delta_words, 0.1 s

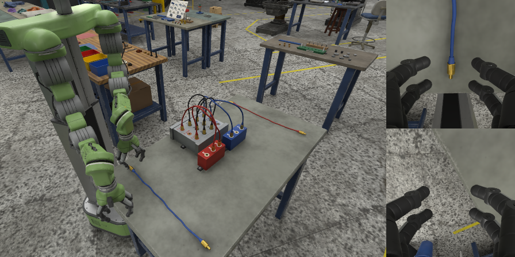R -287 756 481, 1 100 -2, 96 -1 28, 54, tips 18 -35 146, 18 35 146, -18 35 146, -18 -35 146. L -296 769 761, -1 100 1, -73 0 -69, 54, tips 19 35 146, 18 -35 146, -18 -35 146, -18 35 147. Base. Camera 852, 0 60 80, 100 1 0

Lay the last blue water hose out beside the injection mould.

R right 0 tipaway 0 close 1t500500500i500500500m500500500r500500500 L down 19 tipaway 0 close 11t500492500i500508500m500508500r500492500 B500500500
